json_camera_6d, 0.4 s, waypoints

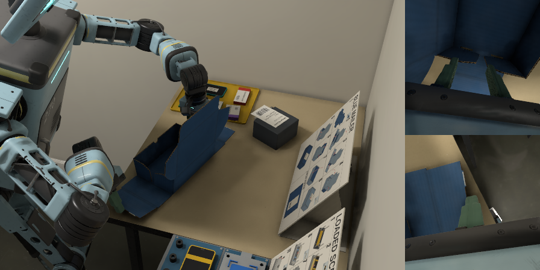R -249 219 1471, 34 83 45, -54 56 -63, 0. L -10 -15 1670, 8 81 59, -81 -29 51, 53. Base. Camera 1131, 0 -77 -64
{"right": {"position": [-0.249, 0.219, 1.471], "rotation": [0.769, 0.031, -0.638, -0.542, 0.559, -0.627], "gripper": 0.000}, "left": {"position": [-0.010, -0.015, 1.670], "rotation": [-0.575, 0.519, -0.633, -0.814, -0.285, 0.506], "gripper": 0.053}, "base": [0.000, 0.000, 0.000]}

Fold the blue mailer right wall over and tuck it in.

{"right": {"position": [-0.235, 0.179, 1.460], "rotation": [0.743, 0.280, -0.608, -0.626, 0.613, -0.482], "gripper": 0.000}, "left": {"position": [-0.011, -0.001, 1.684], "rotation": [-0.572, 0.520, -0.634, -0.818, -0.309, 0.485], "gripper": 0.054}, "base": [0.000, 0.000, 0.000]}
